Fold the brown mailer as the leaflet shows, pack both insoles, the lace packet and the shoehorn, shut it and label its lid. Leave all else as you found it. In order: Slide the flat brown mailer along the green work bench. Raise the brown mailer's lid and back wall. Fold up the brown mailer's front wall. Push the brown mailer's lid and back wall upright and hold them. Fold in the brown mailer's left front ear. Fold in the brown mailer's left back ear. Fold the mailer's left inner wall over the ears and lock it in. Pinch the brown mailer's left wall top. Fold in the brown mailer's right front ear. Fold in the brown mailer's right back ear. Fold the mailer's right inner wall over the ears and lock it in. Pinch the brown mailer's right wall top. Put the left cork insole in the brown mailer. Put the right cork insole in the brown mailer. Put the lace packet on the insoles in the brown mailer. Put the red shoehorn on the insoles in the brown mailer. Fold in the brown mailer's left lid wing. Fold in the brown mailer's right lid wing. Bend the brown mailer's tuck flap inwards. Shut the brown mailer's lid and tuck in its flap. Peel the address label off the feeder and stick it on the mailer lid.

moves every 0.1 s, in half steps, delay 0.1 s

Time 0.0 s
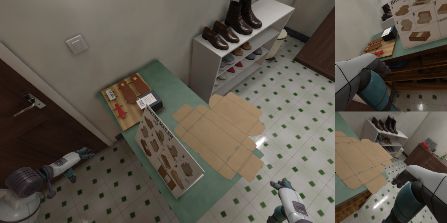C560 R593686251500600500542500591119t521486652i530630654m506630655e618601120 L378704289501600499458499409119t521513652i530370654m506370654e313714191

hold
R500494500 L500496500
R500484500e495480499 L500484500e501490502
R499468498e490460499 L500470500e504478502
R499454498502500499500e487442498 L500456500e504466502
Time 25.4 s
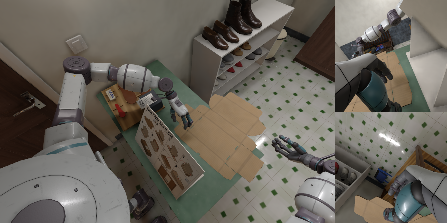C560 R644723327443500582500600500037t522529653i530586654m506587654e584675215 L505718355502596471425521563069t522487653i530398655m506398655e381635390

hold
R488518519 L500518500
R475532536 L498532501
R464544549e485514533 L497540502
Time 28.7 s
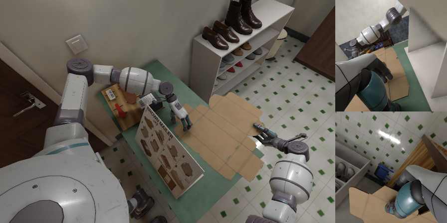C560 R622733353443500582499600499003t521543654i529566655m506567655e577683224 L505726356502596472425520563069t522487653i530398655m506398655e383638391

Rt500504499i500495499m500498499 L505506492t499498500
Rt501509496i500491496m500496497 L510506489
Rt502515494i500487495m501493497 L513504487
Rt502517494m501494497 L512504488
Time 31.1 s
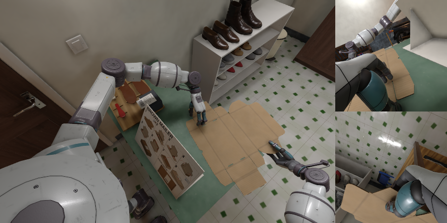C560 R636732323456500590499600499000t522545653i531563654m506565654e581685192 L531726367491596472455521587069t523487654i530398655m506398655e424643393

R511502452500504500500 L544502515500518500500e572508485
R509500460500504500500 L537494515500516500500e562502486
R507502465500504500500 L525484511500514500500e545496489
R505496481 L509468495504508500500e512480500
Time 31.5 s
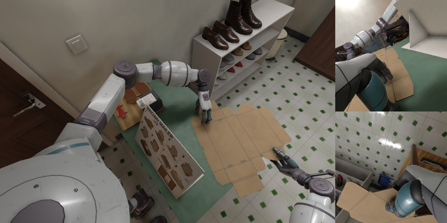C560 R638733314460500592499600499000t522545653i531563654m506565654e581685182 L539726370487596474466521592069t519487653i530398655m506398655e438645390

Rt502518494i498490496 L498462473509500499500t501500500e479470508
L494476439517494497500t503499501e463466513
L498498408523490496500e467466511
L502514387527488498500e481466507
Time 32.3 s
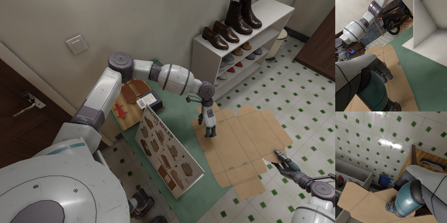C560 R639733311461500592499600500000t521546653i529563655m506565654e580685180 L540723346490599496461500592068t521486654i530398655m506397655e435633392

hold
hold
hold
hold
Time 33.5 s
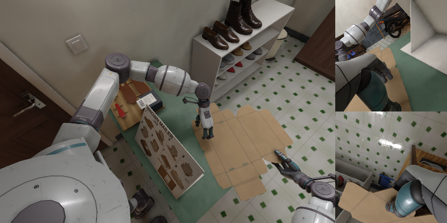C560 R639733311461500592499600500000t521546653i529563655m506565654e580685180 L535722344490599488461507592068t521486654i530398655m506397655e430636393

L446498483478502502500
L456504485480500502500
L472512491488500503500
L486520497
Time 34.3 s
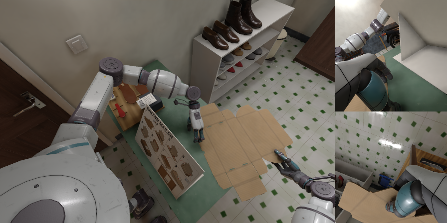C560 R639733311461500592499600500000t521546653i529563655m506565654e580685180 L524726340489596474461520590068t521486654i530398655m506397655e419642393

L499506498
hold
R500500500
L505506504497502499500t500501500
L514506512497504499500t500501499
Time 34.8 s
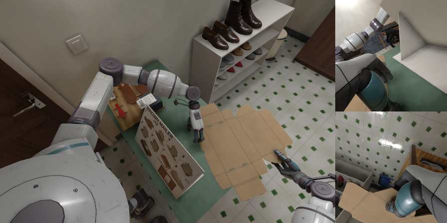C560 R639733311461500592499600500000t521546653i529563655m506565654e580685180 L523726339488596474461520590068t521486654i530398655m506397655e419642393

L524506521497508499500e533504497
L530506524499510498500
L530504524500510500500t497503500
L529504522500510500500t497504500
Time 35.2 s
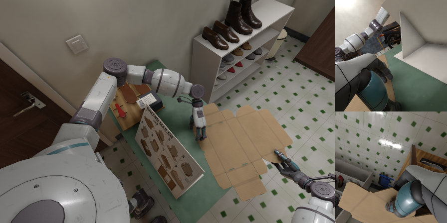C560 R639733311461500592499600500000t521546653i529563655m506565654e580685179 L528726343488596474466520592066t524484653i530398655m506397655e425643393

L520494518t495504500
L508476509
L508468502508498498500t495502500e499472503
L524476497519494496500t498500501
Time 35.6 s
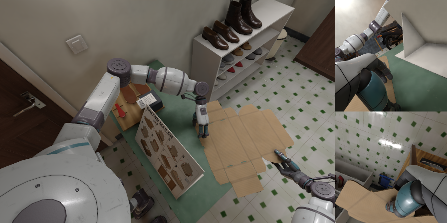C560 R639733311461500592499600500000t521546653i529563655m506565654e580685179 L531724346487596475469520593070t520488653i530398655m506397655e429643392

L541492494528490497500t501499501
L550506494531486498500t502498500
L545506497526488496500t502498500
L522504498
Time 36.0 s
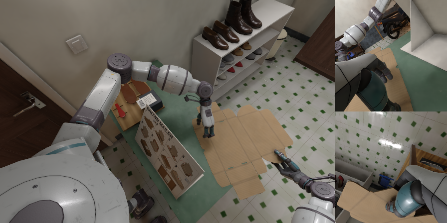C560 R639733311461500592499600500000t521546653i529563655m506565654e580685180 L539723346489599492462503593069t520487653i530398655m506397655e433636392

hold
L498498501502500499500
hold
hold
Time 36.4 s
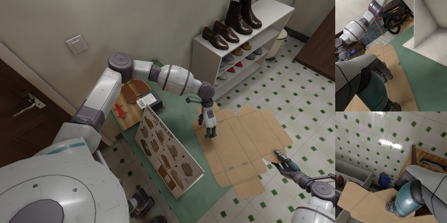C560 R639733311461500592499600500000t521546653i529563655m506565654e580685180 L541723346490599496461500592068t521486653i530398655m506397655e435634392

R499502498500506500500
R497500499500510500500
R496500498500514500500
R497498499500514500500
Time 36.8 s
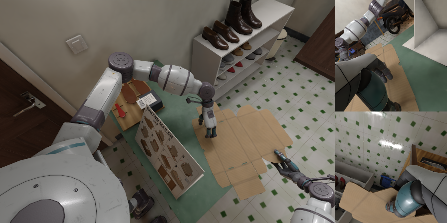C560 R639733311465500594499600500000t521546653i529563655m506565654e580685177 L541723346490599496461500592068t521486653i530398655m506397655e435634392

R498500497500514500500
R497500499501512502500
R499500498501508502500t504518493
R500500500500504500500
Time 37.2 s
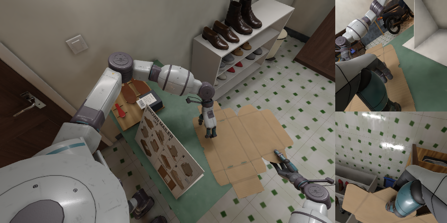C560 R638733311473500596498600500000t521546653i529563655m506564654e579686173 L541723346490599496461500592068t521486653i530398655m506397655e435634392

hold
hold
hold
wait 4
L500510500
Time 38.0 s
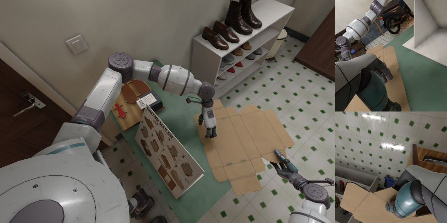C560 R638733311474500597499600500000t521546653i529563655m506564654e579686172 L541723346490599496461500592068t521486653i530398655m506397655e435634392

L498520501e506504499
R499500503 L498528501
L499524503
L498526501
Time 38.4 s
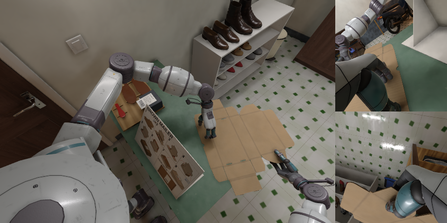C560 R638733311474500597499600500000t522546653i529563655m506564654e579686172 L541727346490599496461500592068t521486653i530398655m506397655e436635392

L498522501
L497522502
L498522504
Lt501500500m499499502
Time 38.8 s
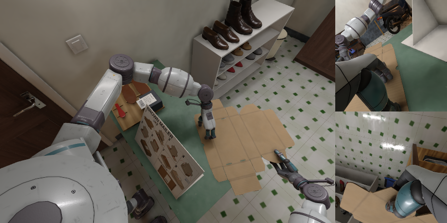C560 R638732311474500597499600500000t522546653i529563655m506565654e579686172 L541728346492600496461501592068t521486653i530398655m506398653e435637391

hold
hold
R498468501503494486500
R495436499504488472500t502518494m500496499 Lm498498502
R490412499505486462500 Lm498498503
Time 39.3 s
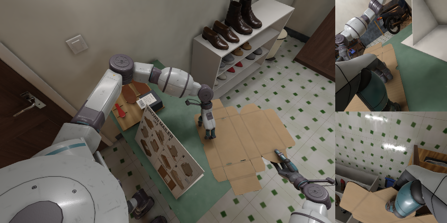C560 R638729311472500596505600501000t522546653i529563655m506565654e579686171 L541728346492600496462501592068t521487653i530398655m507398653e435637391

R486414499505486462500
R479414501506488464500e508464455 Lm498497503
R474414499506490464500e506460452 Lt502499500
R467410496507494461500
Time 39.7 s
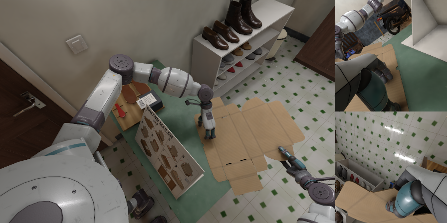C560 R635712310465505594530595506000t522546653i529563655m506566655e580679164 L541728346492600495462502593068t521487653i530398655m506399654e435637392

R460408496509496460500m500493496 Lm498496503
R455408494510498462500
R449410493510498462500
R444414492510498462500 Lm498495502
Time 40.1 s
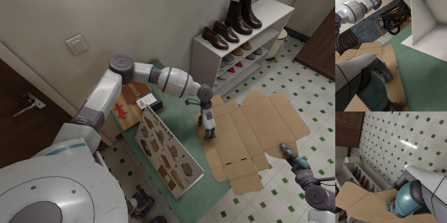C560 R627693308466510593555583511000t521546653i529563655m505566655e580671153 L541728346493600495462502593068t521487653i530398655m506399654e435637392

R438416490510498462500
R433422489509498460500e489468451 Lt502499500
R427426488509498460500e488472453
R420432487510498462500 Lm497495503
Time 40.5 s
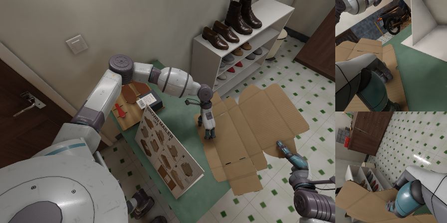C560 R615677306469514594576563516000t521546653i529563655m505566655e579665142 L541728346492600495462502593068t521486653i530398655m506398654e435637392

R416438485508498463500
R411444483508498463500
R414450484509498464500 Lm498494503
R437468489509498469500
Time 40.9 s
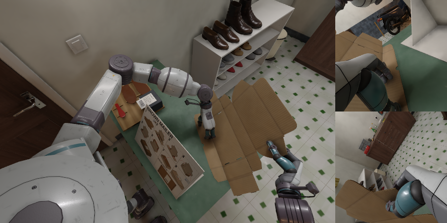C560 R597664302473517595590540519000t521546653i529563655m505566655e575663134 L540728346493600495462502593068t521486653i530398655m506398654e435638392

R472488496507498477500
R523522507503498489500e497508502
R560552515e502512511 Lt502500501
R569580517502498492500e496530512 Lm498494502
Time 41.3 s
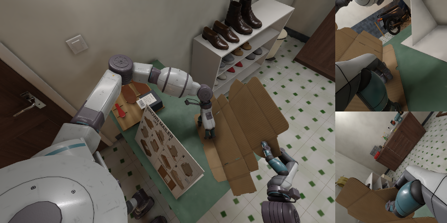C560 R594662301475517595594526521000t522546653i529564655m505565654e573666132 L540728346493600495462502592068t522486653i530398655m505398655e435638392

R549598512503500482500e482556513
R516600507502500473500t500516494i500488495e468574505 Lm498493502
R487590501501500467500e458582500 Lt501501500
R466572497496500463500
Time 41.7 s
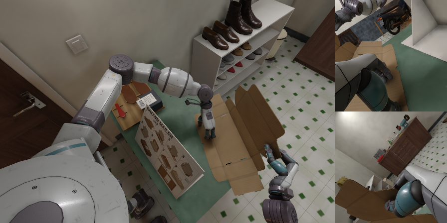C560 R602679303476518595597512522000t523547653i530564655m505566655e570674134 L541728346492600495462502592067t522486654i530398655m505398654e435637392

R456556493494502462500
R452542494494504462500 Lm499493502
R449536493494504462500 Lt501502500
R447528492494504462500
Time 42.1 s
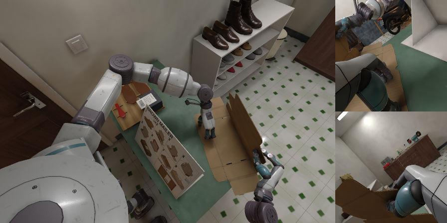C560 R593688301484527595597485521000t523546653i530563655m505566655e561688132 L541728346492600495462502592067t522485654i530398655m505398654e435637392

R445522493494504462500e454548493
R444522492494506462500e453546491
R447522492495506461500e451544492
R452522494496504465500e454542493
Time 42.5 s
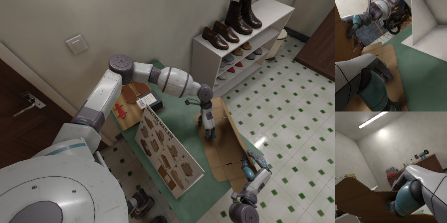C560 R582692299495534594590460519000t522546653i530563654m505567655e552697130 L541728346492600495462502592067t522485653i530398655m505398654e435637392

R467518496495504475500e465530495 Lt501503500
R501512502497502499500e497504502 Lt500503499
R536506509500500523500t503517495m501491496 Lm500493502
R558502514502498538500
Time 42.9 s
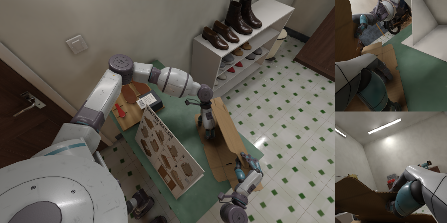C560 R578694298501535594585451517000t522546653i530563654m505567655e545703129 L541728346493600495462502592069t522487653i530398655m505397654e435637392

R560500515501496541500
R560498515501496541500 Lm499493503
R559498513501498541500 Lm499493503
R559498516501498541500 Lt500500501
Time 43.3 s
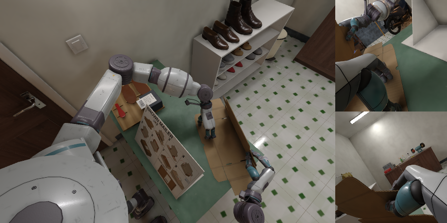C560 R589693300489532594595476519000t523546653i530563654m505566655e555695131 L541728346493600495461502592070t522488653i530398655m506398654e435638392

R559498516500498542500
R560498515501498541500e550442514
R559498516500498539500 Lt499500500
R559500516500498539500
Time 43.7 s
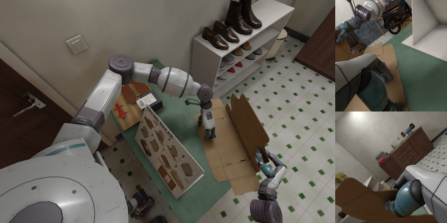C560 R600692302479526594598504521000t523546653i530563654m506565655e564685134 L541728346493600495461502592069t522487653i530398655m506398654e435637392

R553496515502500538500
R537500511501500525500 Lm500493503
Lt499500500
Rt504517494i499490496m501494497 Lt499499500
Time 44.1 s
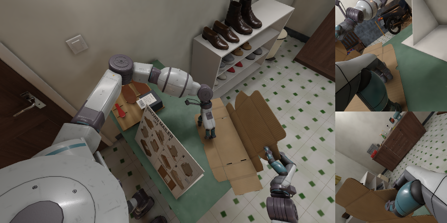C560 R609691304473520594595524522000t523546653i530563655m506565654e571676137 L541728346493600495461502592069t522487653i530398655m506397654e434637392

hold
hold
Rt502509497i500494498m500497498 Lt498499500
R502504503499500503500t500499500i501500500m499500500
R505506504500502504500
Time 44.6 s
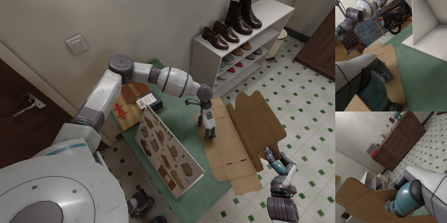C560 R609691304474520594595524521000t523546653i529564655m506565654e571675137 L541728346493600495461502592069t522487653i530398655m506397655e434638392

R508506505500502504500
R510508506500500507500t500501500i499500500m501500500
R512506504500500507500
R512508504500500507500t500497500i499505500m501504500
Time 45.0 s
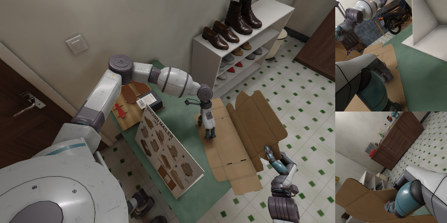C560 R610691305473519594594528521001t523544654i530565655m506566655e572675137 L541728346493600495461502592069t521487653i530398655m506397655e434638392

R512508504500500507500t500499499i500502499m500502499
R512506504500502507500t500496500i500505499m500505500
R511508503500502507500t500499500 Lm499494502
R511508503500500507500t499496500i500506500m500506500
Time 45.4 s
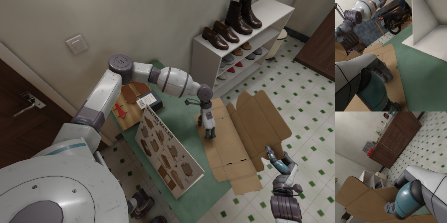C560 R612692305473518595593532520008t523541653i529570654m506570654e573674138 L541728346493600495461502592069t521487653i530398655m506397655e434638392

R512508500500500507500t499498500m500503500
R513508487t499495500i501506500m500505500
R515510467t499497500i501503500m500503500
R518510440502500496500t499495500i500505500m500505500e485466451
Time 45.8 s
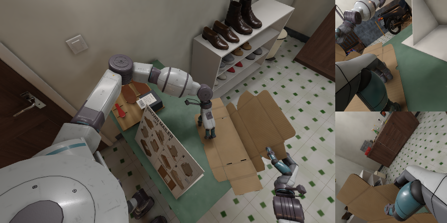C560 R614693304472517595591535520018t522537653i530576654m506576654e573672138 L541728346493600495461502592069t521486653i530398655m506397654e434637392

R517512420502500492500t500498500i500502500m500502500 Lm500495503
R512514407502498487500t500495500i500504500m500505500
R498516408500496484500t500493500i500506500m500507500 L500520500
R473514423497494479500t500490500i500510500m500510500 L500510500t500499500
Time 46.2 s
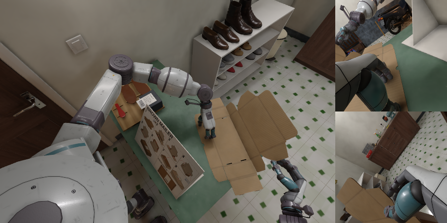C560 R616695287473517595593529521028t521533653i530581654m506581654e569665126 L541728346493600495461502592069t521487653i530398655m506398655e434637392

R452514443495492475500t500489500i500511500m500511500e461482442 L503498501m499494502
R440514454493490476500t500489500i500511500m500511500e464486452 L507486500t501500500e515480498
R439512460493488476500t500489500i500510500m500511500e465488458 L513472499e518476499
R438512463493488476500t500490500i500509500m500509500e465492461 L518458499m500501499e515474498
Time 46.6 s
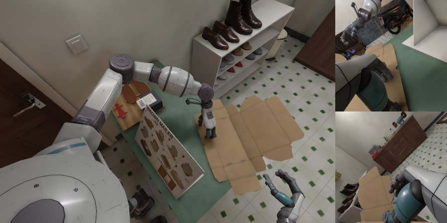C560 R607698275472526592596514525055t521520653i530595654m506595654e561661114 L542726347491600496461501592071t521486653i530398655m505392657e435636392

R436512466493490476500t500494500 L527462498m501504498e525484495
R430514472493490476500t500498500 L545474497m501505498e540490490
R426518477490488476500t500501500 L562486495e558498484
R419526485490488476500 L583496495e579506476
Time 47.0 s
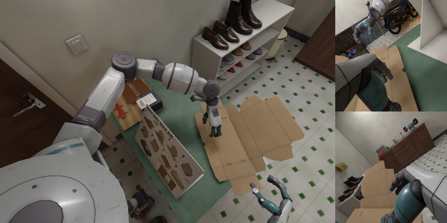C560 R593701269471536589595499531069t521512653i530602654m506602654e553660106 L548719346491599496461500592069t521486653i530398655m506397655e440632391

R410528493491486473500 L602500495e594512467
R401534506490486476500 L607508492e602516460
R401534517490488476500 L600510492e595518457
R406532533491490477500 L576520492e573520463
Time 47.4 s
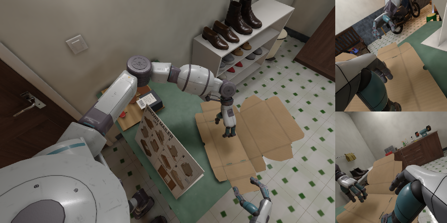C560 R575707268471548583591485540068t521514653i530602654m506602654e547664102 L568719345490599496461500592068t521486653i530398655m506397654e458635385

R412530543493490481500 L550528494e549520473
R423526555492490484500 L526538494e529522483
R435524562494492485500 L513538495e519522489
R445518572495492487500 L508542493e511524491
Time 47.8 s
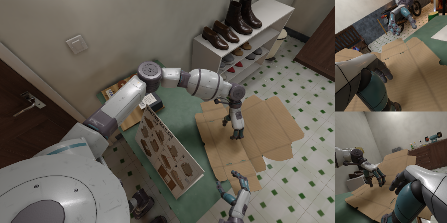C560 R558714277474556579585475546068t521514653i530602654m506602654e547675107 L577724343490599496461500592068t521486653i530398655m506397654e470639378

R451516578495494491500 L506542494e509524492
R457512584495494491500 L504530495e506516494
R462514581495496491500 Le507512496
R478512557 Lm498496502
